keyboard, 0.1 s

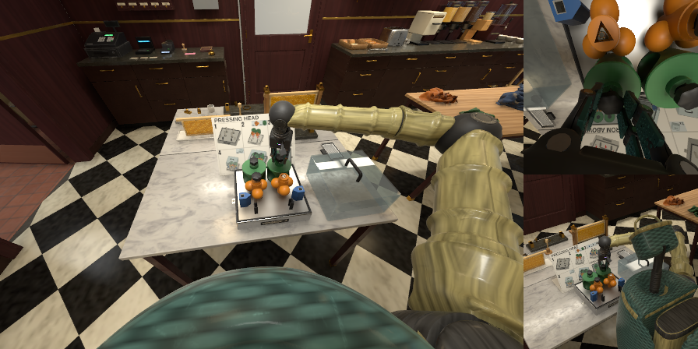R 80 504 581, 6 97 23, -96 -1 26, 35. Base. Camera 697, 0 73 68, 100 0 0

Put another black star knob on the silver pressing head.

> a1 r1 w1 e11 x35
